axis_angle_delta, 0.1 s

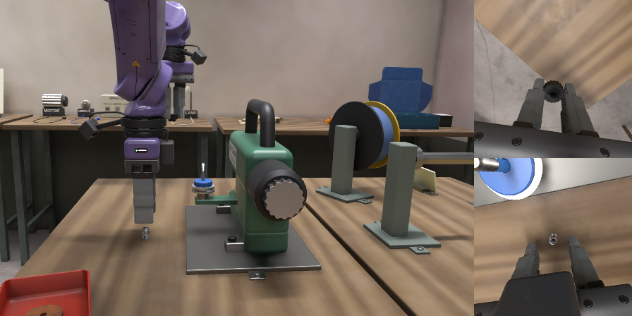R 460 -52 48, 0 0 -100, -38 -93 0, 41. L 623 258 176, 0 0 -100, -98 -21 0, 25. Base. Camera 273 -668 262, 49 85 -19, 87 -49 3

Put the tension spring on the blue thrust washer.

right position: 0.0 0.0 -0.2; rotation: 0.96 0.26 0.10 0.1
left position: 0.0 0.0 0.0; gripper: 0.0
base: 0.0 0.0 0.0
